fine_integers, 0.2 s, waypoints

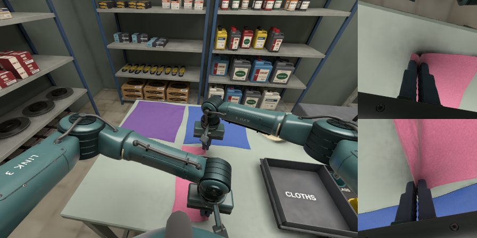R 538 -114 34, 1 0 -100, 15 99 0, 5. L 288 -79 33, 1 0 -100, 15 99 0, 5. Base. Head 0 40. Camera 114 0 542, 77 0 -64, 0 -100 0
53825,-11369,3434,2334,31255,62,477,28783,-7885,3256,2431,31215,-40,474,0,0,0,3,6969

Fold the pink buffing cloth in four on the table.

53625,-12768,2434,2668,31299,32,396,28583,-9183,2256,2755,31251,-22,440,-5,-6,0,3,6982
